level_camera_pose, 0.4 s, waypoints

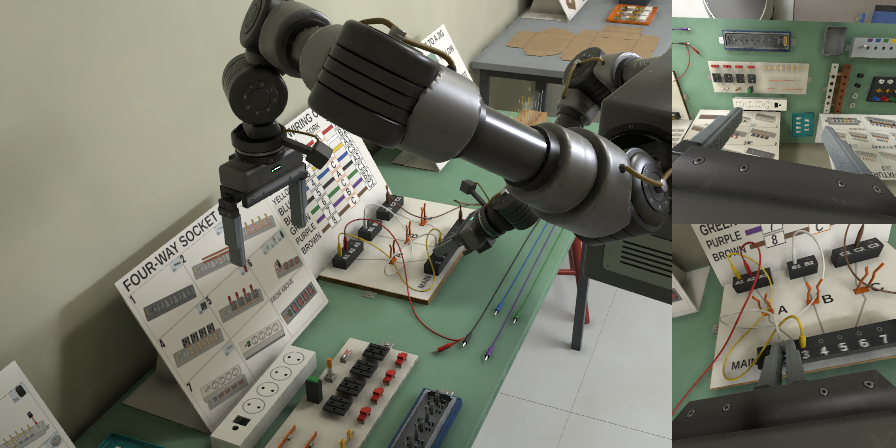R 178 944 1552, -69 64 34, 45 1 89, 8. L -116 568 984, 0 100 0, -62 0 -78, 110. Base. Camera 998, -2 49 87, 100 5 0
R544736638431564534545501589008 L471642496500600500438500422110 B500500500

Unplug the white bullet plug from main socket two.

R544734638431564534545501589000
